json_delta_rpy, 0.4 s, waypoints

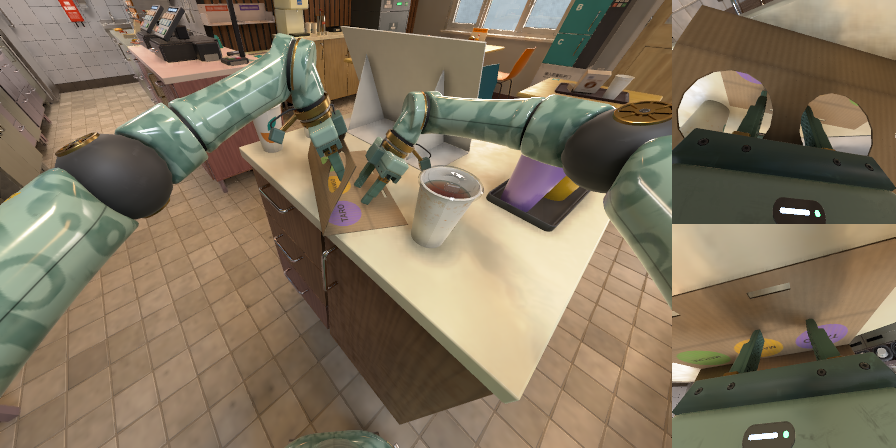R 618 -103 18, -6 50 -86, -99 -12 -1, 60. L 612 -43 90, 4 -37 -93, 99 12 0, 48. Base. Camera 164 -5 363, 70 -5 -71, -6 -100 0

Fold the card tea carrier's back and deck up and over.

{"right": {"position": {"x": 0.4, "y": 1.0, "z": -10.6}, "rotation": {"roll": -0.4, "pitch": -0.4, "yaw": -0.2}, "grip": 0.55}, "left": {"position": {"x": 1.9, "y": -4.8, "z": -10.1}, "rotation": {"roll": -0.2, "pitch": -0.2, "yaw": 0.4}}, "base": {"forward": 0.0, "left": 0.1, "turn_left": 0.0}}
